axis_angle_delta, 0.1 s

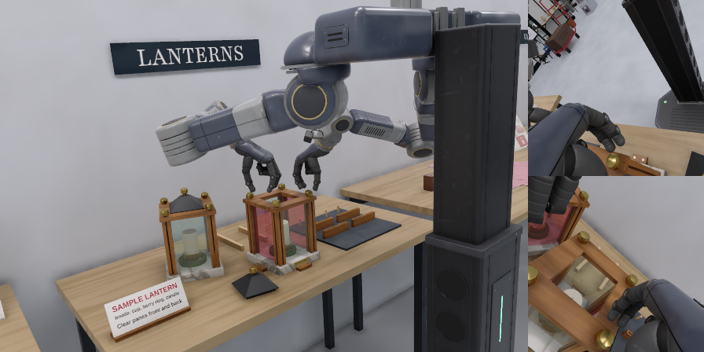R 437 -87 243, 0 0 -100, 100 9 0, 36, tips 15 21 124, 24 72 125, 6 72 125, -10 40 66, -21 39 60. L 437 94 278, 0 0 -100, 75 66 0, 33, tips 15 -22 124, 23 -71 125, 6 -71 125, -10 -40 66, -21 -39 60. Base. Camera -504 792 591, 78 -59 -23, -62 -78 -8

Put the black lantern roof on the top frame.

right position: 0.0 0.4 1.5; rotation: -0.02 0.05 1.00 0.7; gripper: 3.6; thumb: 0.0 0.0 0.0; index: 0.0 0.1 0.0; middle: -0.1 0.0 0.0; ring: 0.0 -0.1 -0.1; little: 0.0 0.0 0.0
left position: -0.2 2.0 0.5; rotation: -0.02 0.02 1.00 9.0; gripper: 3.4; thumb: 0.0 0.0 0.0; index: 0.1 0.0 0.0; ring: 0.0 0.0 0.0; little: 0.0 0.0 0.0
base: 0.0 0.0 0.0
